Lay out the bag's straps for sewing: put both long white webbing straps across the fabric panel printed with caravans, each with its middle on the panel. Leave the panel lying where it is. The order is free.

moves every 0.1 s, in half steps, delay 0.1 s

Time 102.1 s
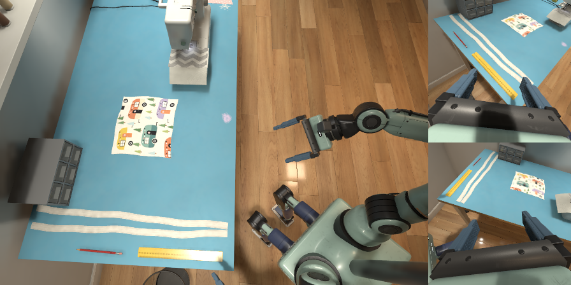C572 R544663304421560489467473590094e659621280 L483681203448559561578504562094e580614179

hold
R500496500 L500496500
R500488500e496484493 L500488500e501488497
R500474500e495470489 L500474500e502476495
R500462500e494454488 L500462500e501462493
R498452501e494448488 L500452500e503456496
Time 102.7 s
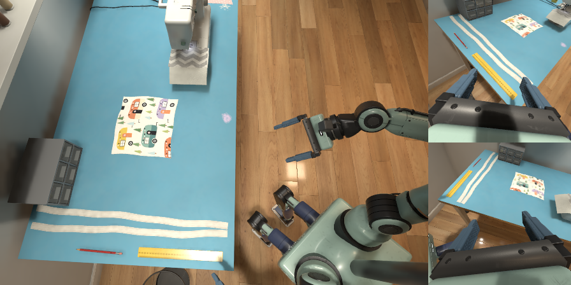C572 R544660304421560489467472590094e658617278 L483678203448559561578505562094e581611179

R500440500e494446488 L498440501e504452500
R500438500e495446489 L498438501e505452502
R500444500e496448493 L498444501e503452501
R498448501e497450495 L500450500e501454502
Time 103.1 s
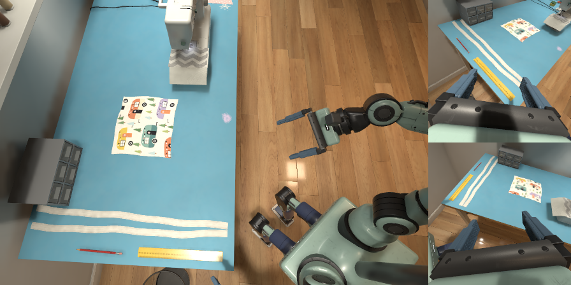C572 R544649304421560489467473590094e658607276 L483668203448559561578505562094e581603179

R498450501e496450497 L500450500e501454502
R498448501e498450496 L500448500e501454502
R501450502e498450496 L499448503e501452502
R501450502e498448496 L499450503e499452503
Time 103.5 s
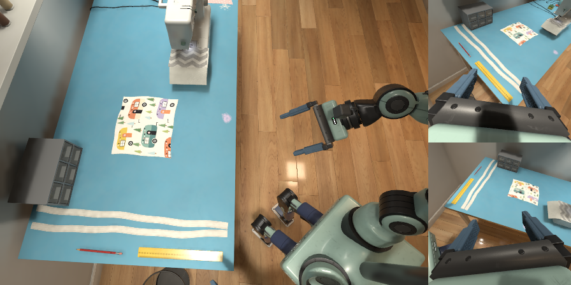C572 R544640304421560489467473590094e657598276 L483658203448559561578505562094e582594179

R498450501e498448496 L499450503e498450505
R498448501e498446496 L498448501e498450505
R498448501501500502500e498446496 L498448501e498450505
R498446501e498446496 L498448501501500502500e497450508
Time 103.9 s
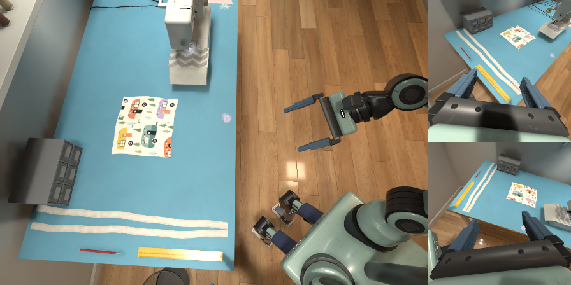C572 R544631304421560489467472590094e657589275 L482649203448559561578505562094e582586180

R498450501e497446499 L498452501e496450509
R498450501e497446499 L498452501e496450511
R499452503e496446497 L499452503e495450512
R500456500e496446496 L500454500e495452516
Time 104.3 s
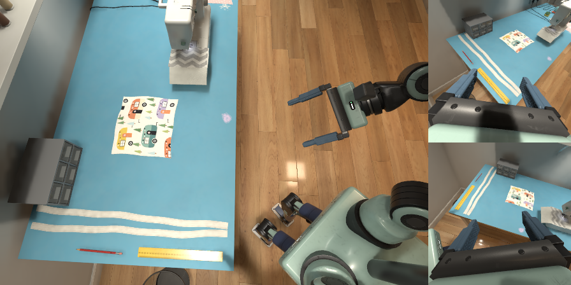C572 R544621304420559490467472590094e656579275 L482640203447558562578505562094e581577182

R502464499e498450496 L502462499e494454519
R503476496499500498500e498462496 L503476496499500498500e493464517
R504490498e497478495 L504490498
L503500496
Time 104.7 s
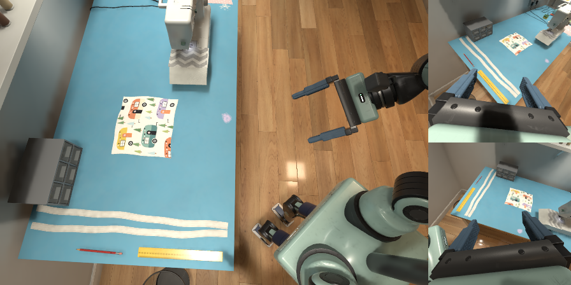C572 R544615304420559490467472590094e656572274 L482634203447559562578505562094e580570185

R504502496
hold
hold
hold
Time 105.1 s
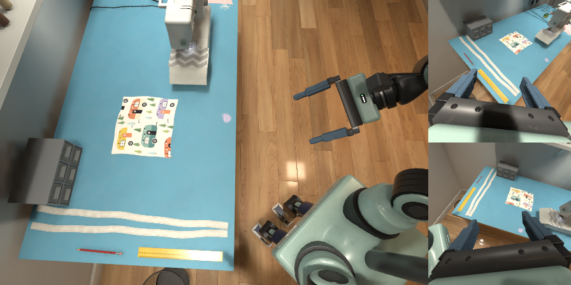C572 R545616303420560489467472590094e656572273 L483634202447559561578505562094e580570185

R482526487498500496481 L497498504
R469556466496500493500
R456582448493500490500
R448592446493502490500
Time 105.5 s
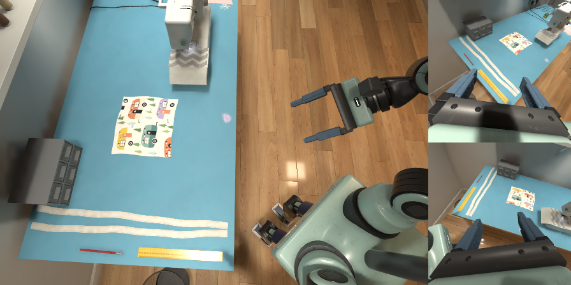C572 R541622300422562489466475591075e652571276 L483634202448559561578505562094e580570185

R445598445493502490500
R446602442493502490500
R448602441493502490500
R447600439493502490500
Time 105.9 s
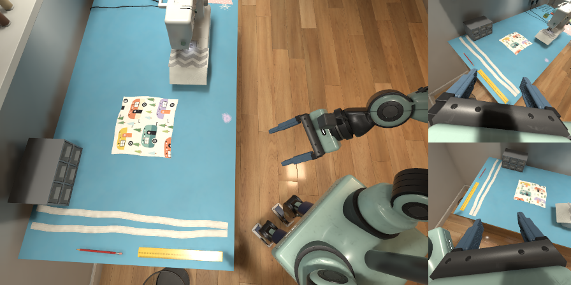C572 R531639290426566486466481592075e639569285 L483634203447559561578505562094e580570185

R445600440493502490500
R445600440494502492500
R445600440494502492500
R446598442494502492500
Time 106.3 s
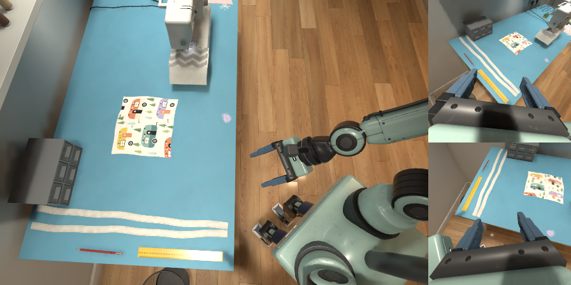C572 R522658279430569484466487593075e619572297 L483634203447559561578505562094e580570185

R444598443494502492500e369558564
R444598443494502492500
R444600443494502492500
R445600440494502492500
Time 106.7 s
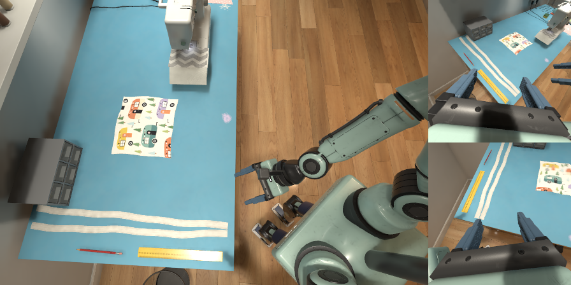C572 R512676269434573482467493594075e595583307 L483634203447559561578505562094e580570185

R445600440494502492500
R445600440494502492500
R445598445496502493500
R448596446496502493500
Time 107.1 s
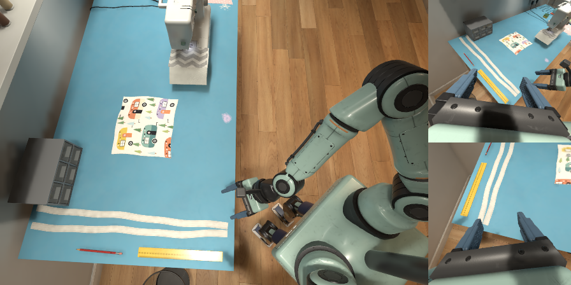C572 R502694258437575480468498595075e574599308 L483634203447559561578505562094e580570185

R453584452
R462568461
R477540476
hold
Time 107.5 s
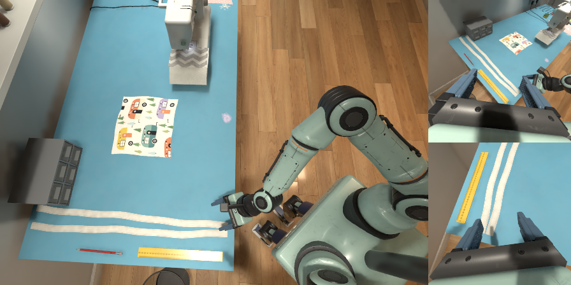C572 R494708250439577480468500595075e562612304 L483634202447559561578505562094e580570185

hold
hold
hold
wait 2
R496522496499500498468
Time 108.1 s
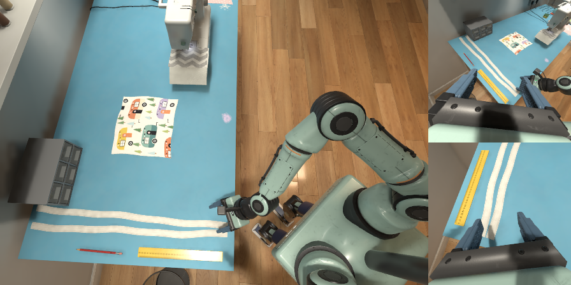C572 R493709249439577480468500595075e562612304 L483634203447559561578505562094e580570185

R493542490
R493552490
R496544493
R496536497
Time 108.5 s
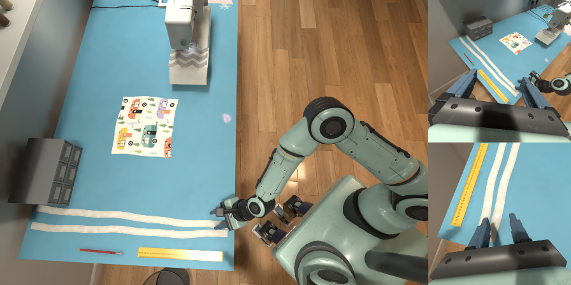C572 R492717247440577479468500595043e558619304 L483634203448559561578505562094e580570185

R499530498
R500520500
hold
R500502500
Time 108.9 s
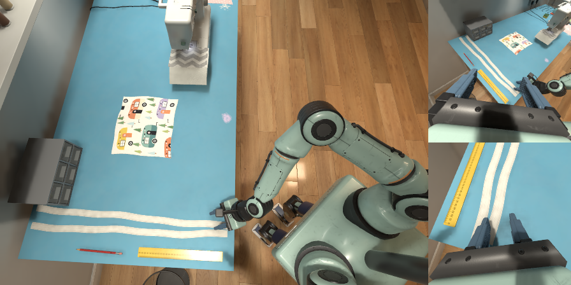C572 R492721247440577479468501595043e557623304 L483634203447559561578505562094e580570185

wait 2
R500504500
R500508500
R500508500
hold
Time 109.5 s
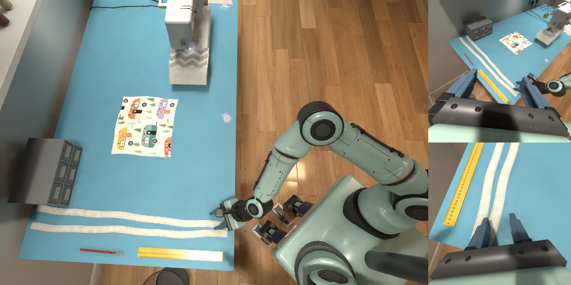C572 R492721247439577479468500595043e557624305 L483634203447559561578505562094e580570185

hold
R500506500
R500508500
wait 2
R501508502500500500460 L498500501
R501508502500500500460
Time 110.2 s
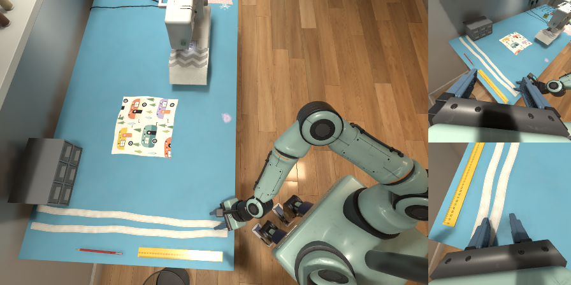C572 R492721247439577479468501595038e557625305 L483634203447559561578505562094e580570185

R500508504502502499477
hold
hold
hold
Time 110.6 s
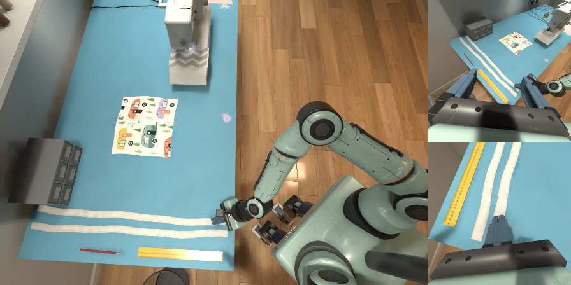C572 R492721247439576479468501595002e557625305 L483634203447559561578505562094e580570185

R496474509500502500500
R489438514500504500500
R480398523499506503500e532404484
R475384531500510504500
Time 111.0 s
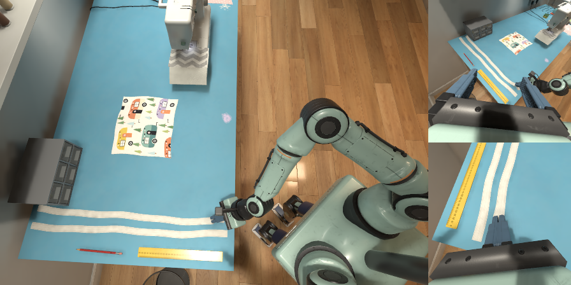C572 R491712249438576480470501595002e560616304 L483634203448559561578505562094e580570185

R467380541500514504500
R462382548498516505500
R456386556499516507500
R455394565499516507500
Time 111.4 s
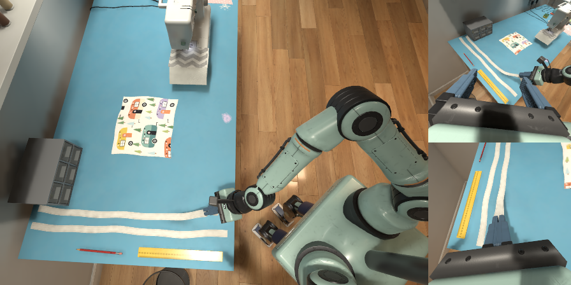C572 R484691257434574486479500598002e568599300 L483634203447559561578505562094e580570185

R450400574498518510500
R449404582499520512500
R448410589499520512500
R448414591501520511500
